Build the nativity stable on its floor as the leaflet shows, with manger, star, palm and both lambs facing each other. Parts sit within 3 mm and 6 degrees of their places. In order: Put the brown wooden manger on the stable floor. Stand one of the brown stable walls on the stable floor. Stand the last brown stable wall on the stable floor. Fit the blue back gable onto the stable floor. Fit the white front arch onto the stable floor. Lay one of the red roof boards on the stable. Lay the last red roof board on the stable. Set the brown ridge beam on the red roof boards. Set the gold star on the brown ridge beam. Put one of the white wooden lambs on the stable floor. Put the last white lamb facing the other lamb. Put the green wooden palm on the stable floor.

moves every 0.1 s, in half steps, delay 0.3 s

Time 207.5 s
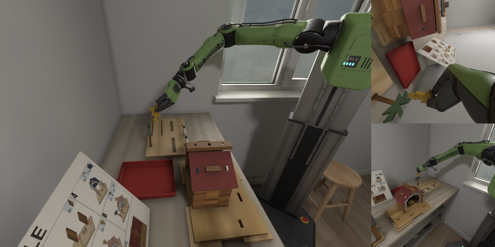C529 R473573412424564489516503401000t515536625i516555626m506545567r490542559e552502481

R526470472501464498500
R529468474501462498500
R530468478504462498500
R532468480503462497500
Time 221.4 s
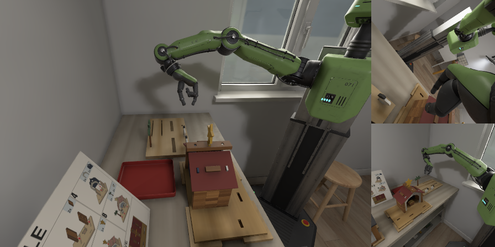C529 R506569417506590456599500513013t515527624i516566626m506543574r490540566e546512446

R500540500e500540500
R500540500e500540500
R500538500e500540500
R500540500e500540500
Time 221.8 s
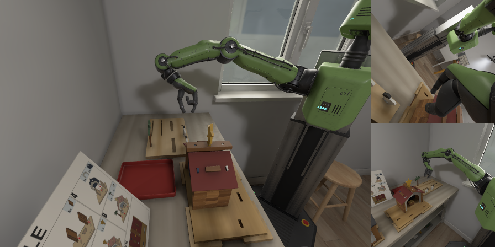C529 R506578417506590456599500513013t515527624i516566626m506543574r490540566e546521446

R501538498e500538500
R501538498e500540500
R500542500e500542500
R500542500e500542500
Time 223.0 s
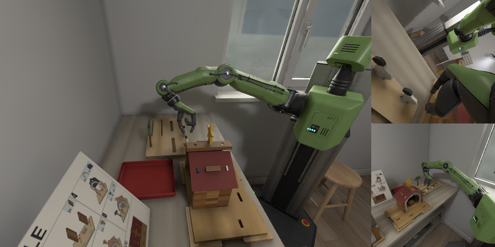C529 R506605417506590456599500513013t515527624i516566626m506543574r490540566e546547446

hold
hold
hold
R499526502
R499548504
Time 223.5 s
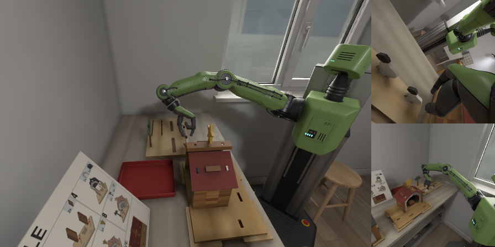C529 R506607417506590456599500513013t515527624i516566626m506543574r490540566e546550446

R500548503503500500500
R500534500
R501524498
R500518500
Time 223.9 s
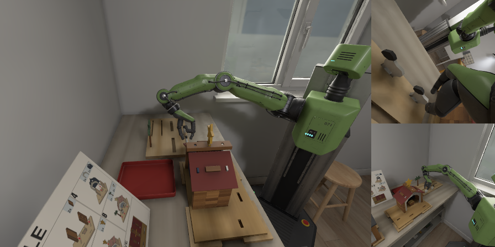C529 R506615418506590457599500513013t515527624i516566626m506543574r490540566e545553446

hold
R500504500
hold
hold
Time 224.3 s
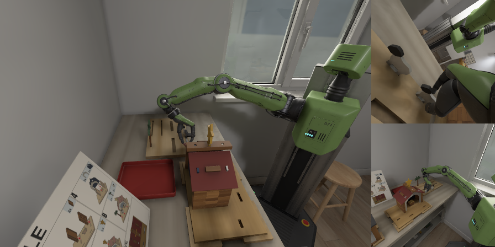C529 R506619418506590458599500513013t515527624i516566626m506543574r490540566e545554446

hold
hold
R499500502
hold
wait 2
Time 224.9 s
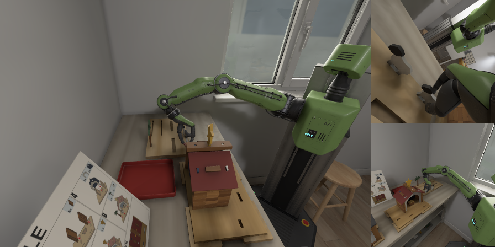C529 R506619418506590458599500513013t515527624i516566626m506543574r490540566e545554446

Rt500506500i500494500
hold
Rt500505500i500493500
Rt500504500i501493500
Rt500504500i501493500
Rt500504500i501493499
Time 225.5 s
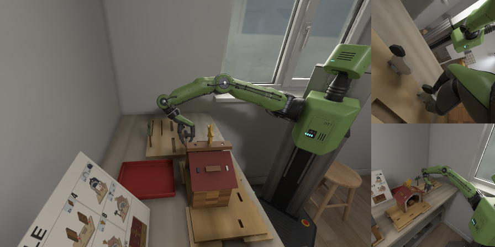C529 R506619418506590458599500513005t515532624i516561626m506543574r490540566e545555446

Ri500496499
Rt500504499i501494498m500500499
Rt500506498i501493498m500500497r500500497
Rt500507498i501492498
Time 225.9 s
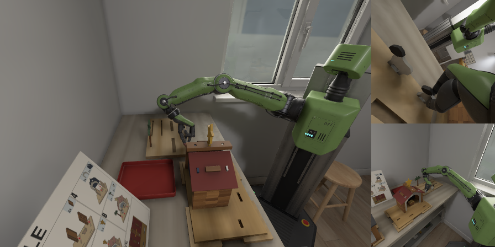C529 R506619418506590458599500513000t515535625i516555626m506543574r490540566e545555446

Rm500500497r500500497
Rm500500497r500500497
Rm500500497
hold
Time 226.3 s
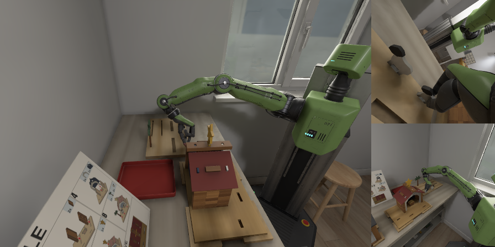C529 R506619418506590458599500513000t515535625i516554626m506543570r490540562e545555446

Rm500501498r500501498
R498498499
R498494499
R500486500e500486500
R500476500500500500500e500476500
R500470500e500468500
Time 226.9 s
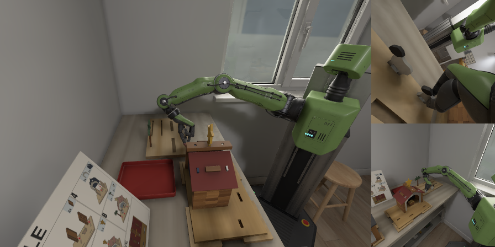C529 R506619418506590458599500513000t515535625i516554626m506544567r490541559e545554446

R500466500e500464500
R500458500e500458500
R500452500e500456500
R501446498e500454500
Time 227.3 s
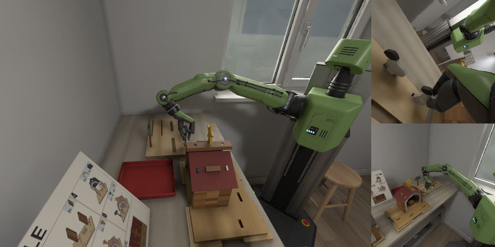C529 R506612418506590458599500513000t514535625i516554626m506544567r490541559e545548446

R501450498e500456500
R500456500e500458500
R500460500e500460500
R502460501e500460500
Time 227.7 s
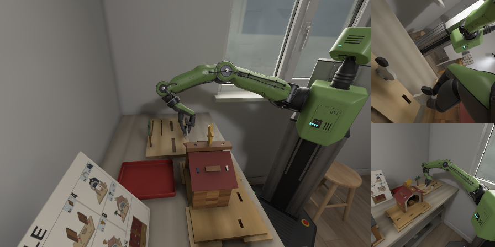C529 R506601418506590458599500513000t514535625i516554626m506544567r490541559e545538446

R502458501e500458500
R500458500e500456500
R501456498e500456500
R501456498t502507498m500500499r500501500e500456500
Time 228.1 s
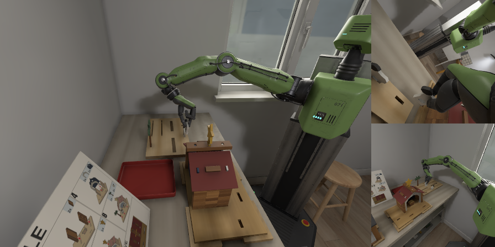C529 R506592418506590458599500513000t514535625i516554626m506544567r490541559e545529446

R500458500e500458500
R500456500e500458500
R500456500e500458500
R500458500e500458500
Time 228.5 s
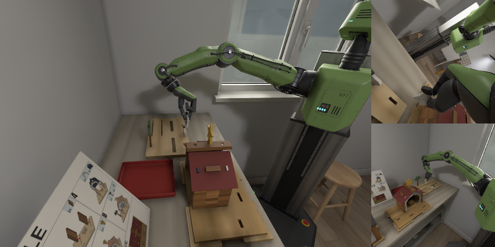C529 R506583418506590458599500513000t515536625i516554626m506544566r490542559e545520446

R502458501e500458500
R501456498e500456500
R501456498e500458500
R500458500e500460500
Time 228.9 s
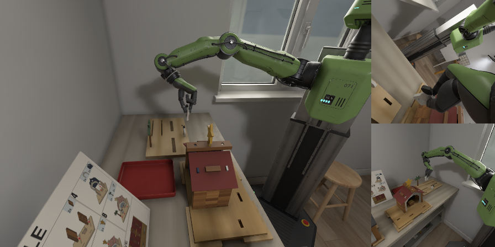C529 R506574418506590458599500513000t515536625i516554626m506544566r490542559e545511446

R500460500e500460500
R500462500e500460500
R502460501e500460500
R502458501e500458500
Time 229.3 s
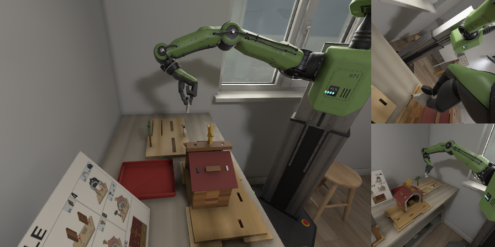C529 R506565418506590458599500513000t515536625i516554626m506544566r490542559e545502446

R501456498e500456500
R501458498e500458500
R501458498e500458500
R500458500e500458500
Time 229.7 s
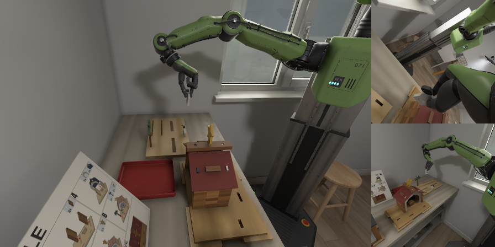C529 R506556418506590458599500513000t515536625i516554626m506544566r490542559e545492446

R500456500e500458500
R500458500e500458500
R501456498e500458500
R501458498e500458500
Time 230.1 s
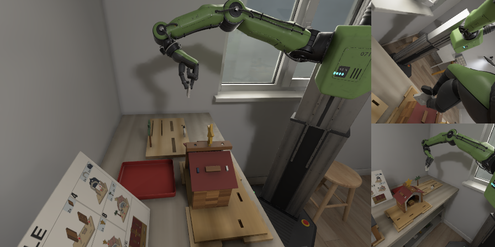C529 R506547418506590458599500513000t515536625i516554626m506544566r490542559e545483446

R502458501e500458500
R502462501e500458500
R500468500e500460500
R500476500e500468500
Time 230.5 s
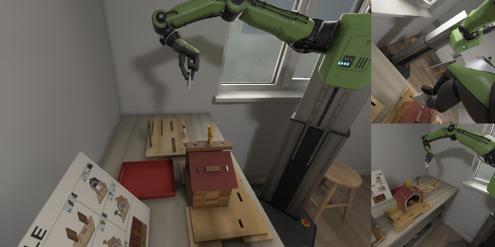C529 R506537418506590458599500513000t515536625i516554626m506544566r490542559e545474446

R500482500e500480500
R500488500e500490500
hold
hold
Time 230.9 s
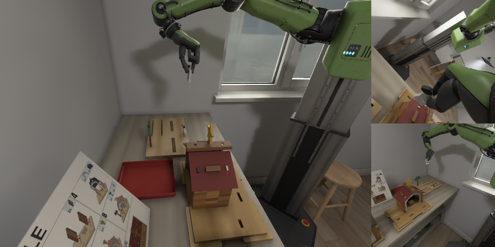C529 R506532418506590458599500513000t515536625i516554626m506544566r490542559e545467446

hold
R501498498 B500500501
B500500509
B500500521
R501500496 B500500535
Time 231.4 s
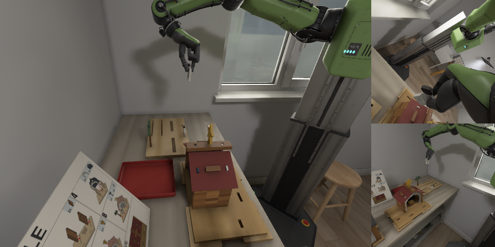C529 R506531418506590458599500513000t515536625i516554626m506544566r490542559e545467446

B500500546
R501498493 B500500556
R501498496 B500500564
B500500571
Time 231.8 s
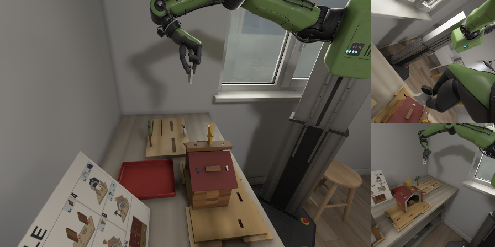C529 R508532403510590458597500522000t515536625i516554626m506544566r490542559e544467434

B500500575
B500500577
B500500576
R501498498 B500500575
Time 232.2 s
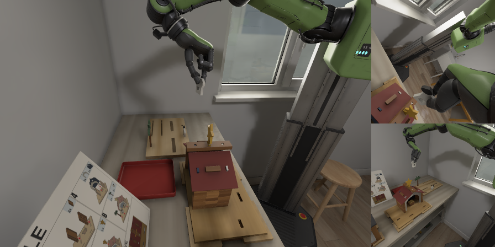C529 R517531369518590461591500542000t515536625i516554626m506544566r490542559e546467408

B500500571
B500500564
R502500501500500500500 B500500555
R499500502 B500500545
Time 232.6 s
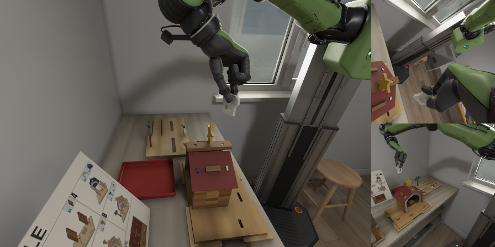C529 R534531336526591466579500561000t515536625i516554626m506544566r490542559e553467381

B500500534
R497498503 B500500523
hold
R497500503
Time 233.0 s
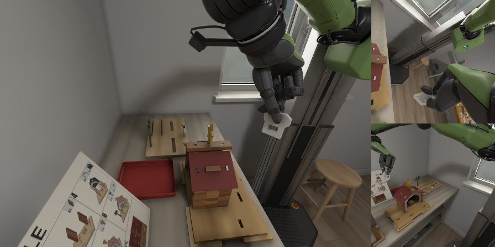C529 R548531318530591471570500572000t515536625i516554626m506544566r490542559e561467364

hold
hold
hold
hold
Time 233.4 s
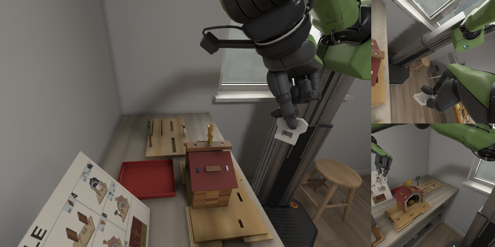C529 R550531316531591471568500573000t515536625i516554626m506544566r490542559e562467362

R505532507502516501500
R506566515504532501500
R506580521506538502500
R508580519504538501500
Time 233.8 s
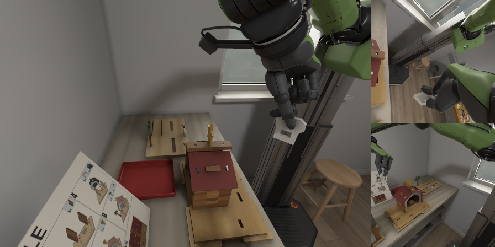C529 R550534316529591470572500570000t515536625i516554626m506544566r490542559e561467364

R512580517504536501500
R515580517502536501500
R516576518502538501500
R515572520502538501500
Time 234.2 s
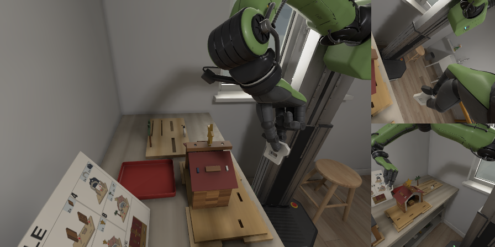C529 R551552321520592467588498547000t515536625i516554626m506544566r490542559e555470372

R515568520502538501500
R518566519500538500500
R519562518500538500500
R518558519502538501500
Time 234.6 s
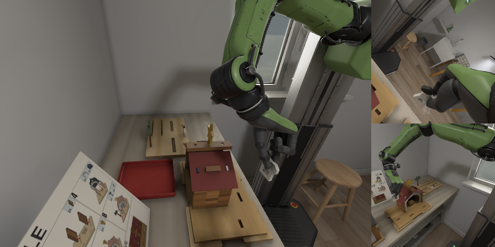C529 R554568325509593464598498520000t515536625i516554626m506544566r490542559e550475381

R518552519503538500500
R516548518503536500500
R516546518500536500500
R513544519500538500500
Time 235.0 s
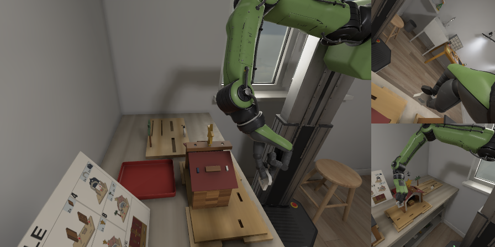C529 R558581329499593464600498492000t515536625i516554626m506544566r490542559e546481390

R513538519502538501500
R512536517502538501500
R510532519502538501500
R509530520503536500500
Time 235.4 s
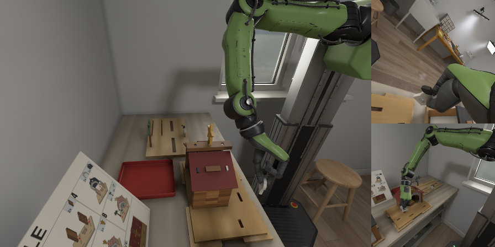C529 R560590333489594467593499464000t515536625i516554626m506544566r490542559e543488399

R506526521502536501500
R505524519502538501500
R505522519502538501500
R504520521502538501500
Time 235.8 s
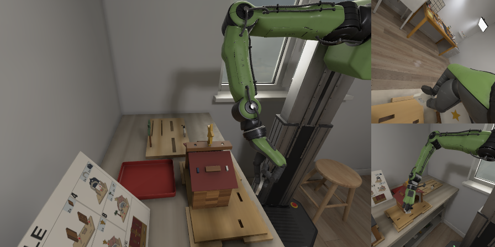C529 R562597337480594473580500440000t515536625i516554626m506544566r490542559e542494407

R501518521502536501500
R500516523502536501500
R498514522502538501500
R497512523502538501500
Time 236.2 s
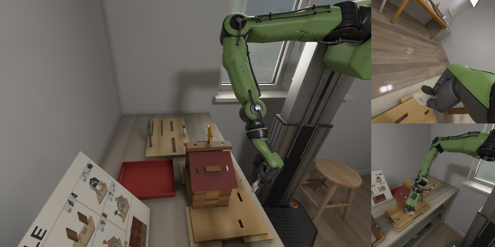C529 R562602342472594481560501420000t515536625i516554626m506544566r490542559e543501416

R497510523502538501500
R495510525502536501500
R494510526502536501500
R491508526502538501500
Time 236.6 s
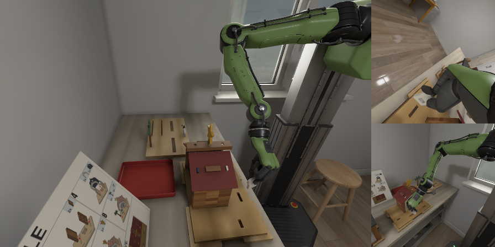C529 R561604348468594491534503406000t515536625i516554626m506544566r490542559e545507423

R491506526502538501500
R493506528502538501500
R492504529502538501500
R492504529503538503500
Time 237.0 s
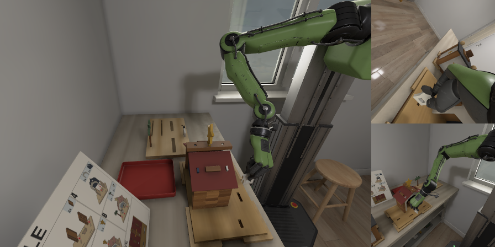C529 R559606354466594501507504400000t515536625i516554626m506544566r490542559e547514430

R490504528502536504500
R490504528500536503500
R489504530500538503500
R490504531500538503500
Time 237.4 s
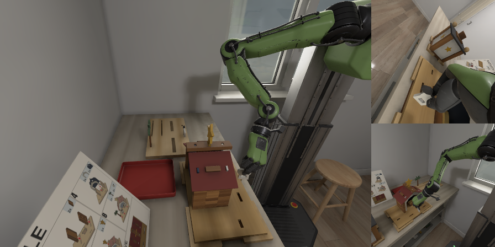C529 R557607360466593512479505402000t515536625i516554626m506544566r490542559e551520435

R492504529502538504500
R491504526502534504500
R495502516500522503500
hold
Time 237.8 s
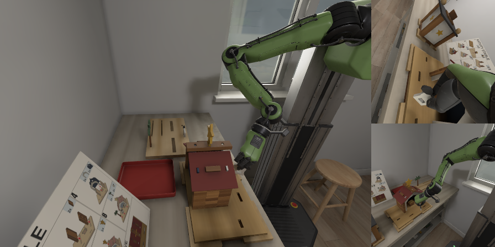C529 R555608367470593522452505412000t515536625i516554626m506544566r490542559e555526439

hold
hold
R497502510499516502500
R492504522500530503500
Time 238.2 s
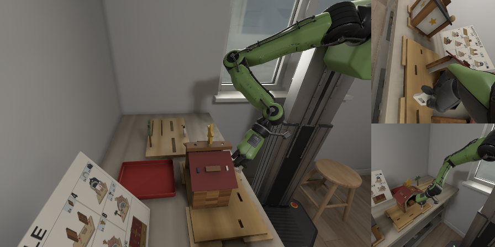C529 R554608369471592525444505418000t515536625i516554626m506544566r490542559e556529439

R491504526499536504500
R491504524499538504500
R492504522499538504500
R491506521499538504500
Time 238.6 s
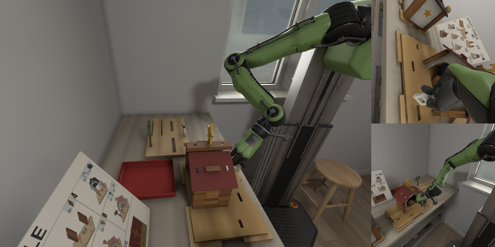C529 R553609373475592530430503429000t515536625i516554626m506544566r490542559e559532441

R490506518499538507500
R490504518499536507500
R490506515498536506500
R488506511497536507500
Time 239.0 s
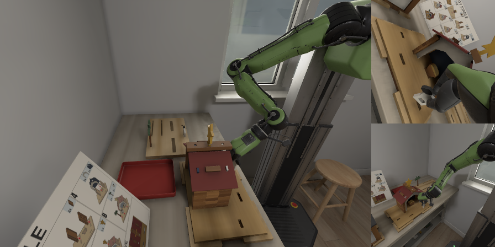C529 R551611378481592535412500452000t515536625i516554626m506544566r490542559e563539441

R488506508497538507500
R489506504497534507500
R493504502499520504500
hold
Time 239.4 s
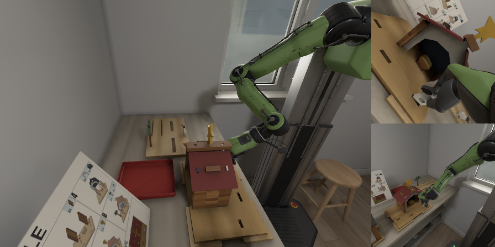C529 R549612381487592537403495478000t515536625i516554626m506544566r490542559e567545438

hold
hold
R500502503494500501500
R502506504490500500500
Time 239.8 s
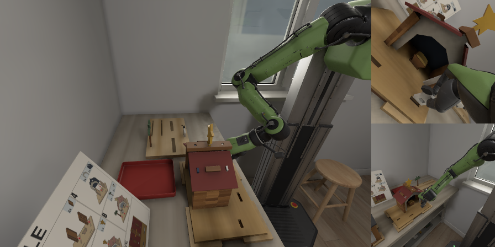C529 R548613381488592538401493487000t515536625i516554626m506544566r490542559e568547436

R502506507489500501500
R504506508490500500500
R502506504
R500506500498500499500
